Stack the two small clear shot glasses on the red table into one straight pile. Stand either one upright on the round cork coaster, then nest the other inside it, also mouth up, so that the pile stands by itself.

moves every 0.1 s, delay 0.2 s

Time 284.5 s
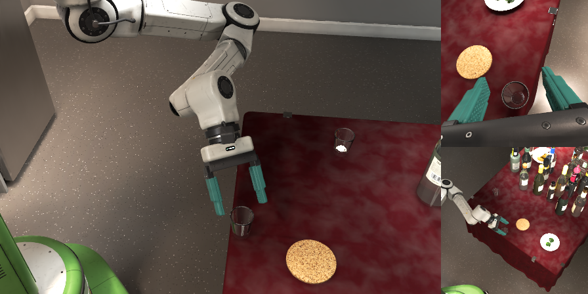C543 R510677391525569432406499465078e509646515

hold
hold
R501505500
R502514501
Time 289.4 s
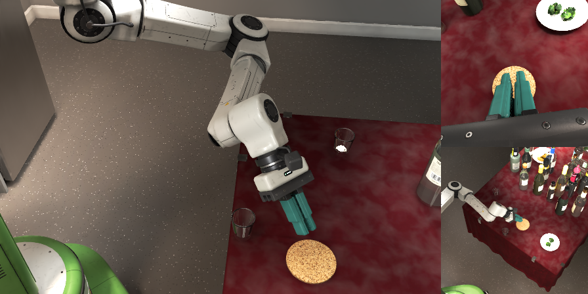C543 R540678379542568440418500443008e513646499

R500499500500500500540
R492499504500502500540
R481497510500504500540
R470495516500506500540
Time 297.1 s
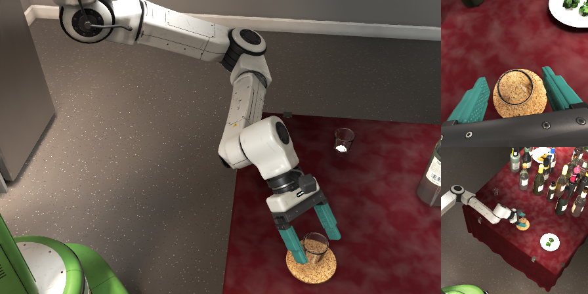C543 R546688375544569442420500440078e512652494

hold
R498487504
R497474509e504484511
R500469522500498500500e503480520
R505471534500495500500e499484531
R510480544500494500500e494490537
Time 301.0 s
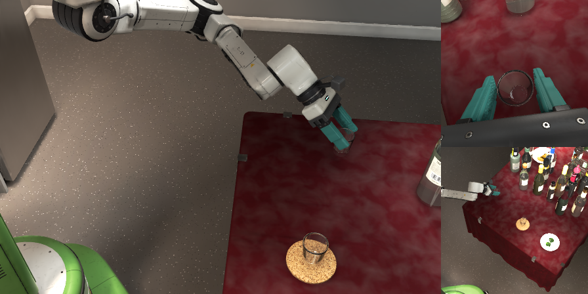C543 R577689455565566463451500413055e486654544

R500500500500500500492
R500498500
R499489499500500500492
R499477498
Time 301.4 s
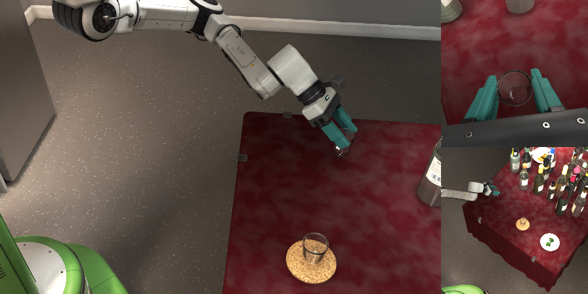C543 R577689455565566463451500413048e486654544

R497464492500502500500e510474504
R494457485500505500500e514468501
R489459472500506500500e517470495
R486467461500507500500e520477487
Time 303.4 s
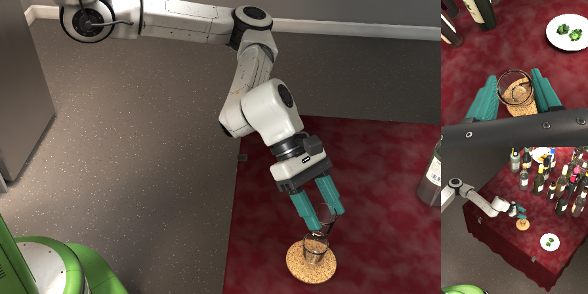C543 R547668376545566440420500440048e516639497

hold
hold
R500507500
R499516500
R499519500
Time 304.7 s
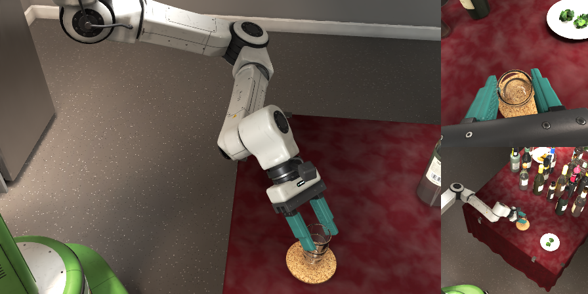C543 R547681375545566440420500440048e513648495

R499500500500500500530
hold
hold
R500500500
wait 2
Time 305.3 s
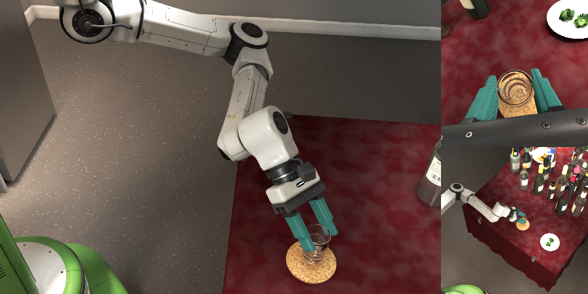C543 R546681375545566440420500440052e513648495

hold
hold
R497496503
R493489510
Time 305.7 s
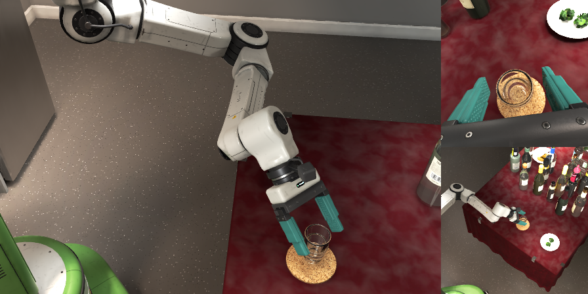C543 R546681375545566440420500440078e513648495

R487481517
R483474523
R481471526e499482525
R481473525e499481523
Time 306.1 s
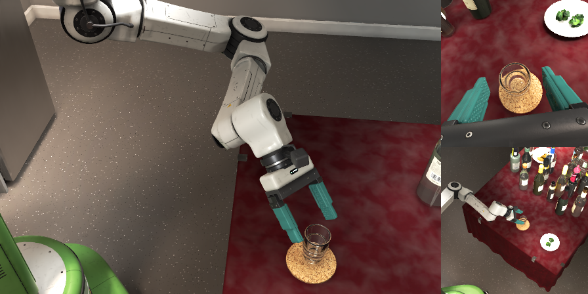C543 R542675380545566440420500440078e513647499

R484477520
R487482516
R492488511
R496495505
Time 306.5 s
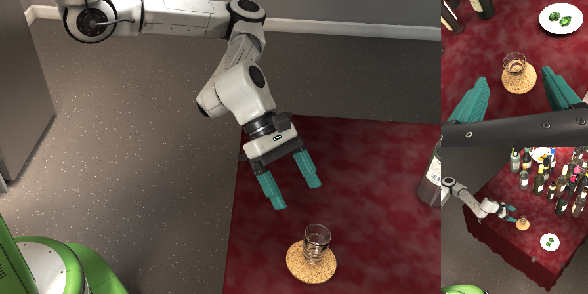C543 R535664390545566440420500440078e512640509

hold
hold
hold
hold
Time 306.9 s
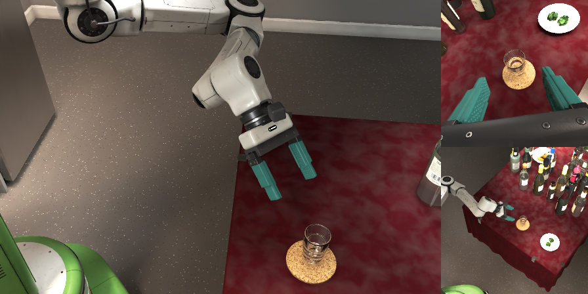C543 R534662392545566440420500440078e512639511

hold
hold
hold
hold
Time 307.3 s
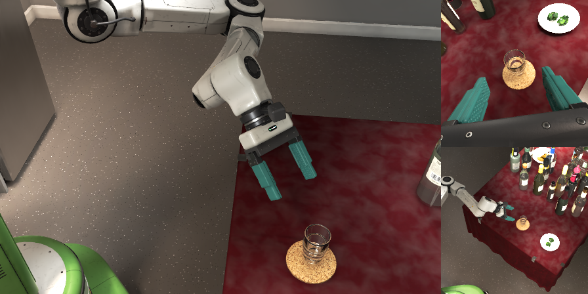C543 R534662392545566440420500440078e512639511

hold
hold
hold
hold
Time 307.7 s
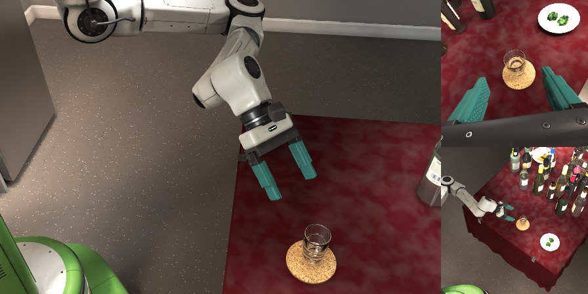C543 R534662392545566440420500440078e512639511

done
